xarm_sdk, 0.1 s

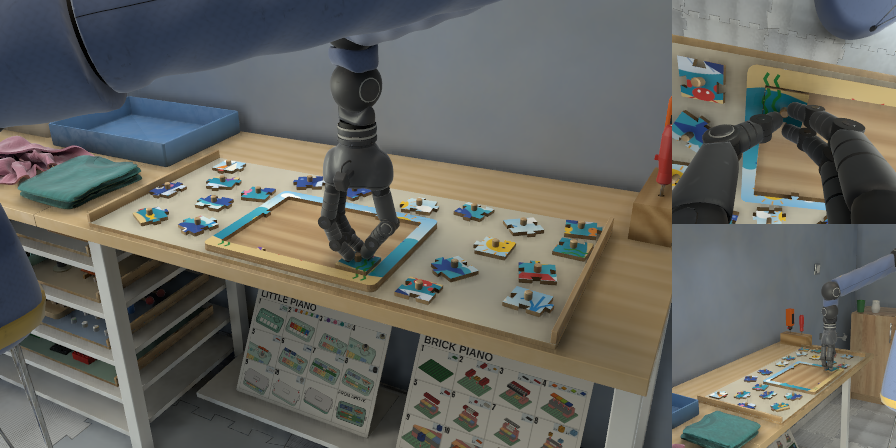R 640 -248 51, 0 0 -100, -29 96 0, 1, tips 0 -13 177, 15 13 179, -15 8 177. Camera -133 -891 570, 67 60 -43, 65 -76 -4
arm.set_servo_cartesian([640.0, -248.4, 50.9, 180.0, -0.3, -163.3])
arm.set_gripper_position(6)
arm.move_thumb(0.0, -13.1, 176.9)
arm.move_index(15.2, 13.2, 178.6)
arm.move_middle(-15.2, 8.0, 177.3)

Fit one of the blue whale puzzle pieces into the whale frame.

arm.set_servo_cartesian([639.6, -248.7, 47.5, 180.0, -0.3, -163.3])
arm.set_gripper_position(0)
arm.move_thumb(0.0, -9.6, 175.7)
arm.move_index(15.2, 8.2, 177.1)
arm.move_middle(-15.2, 8.4, 177.3)
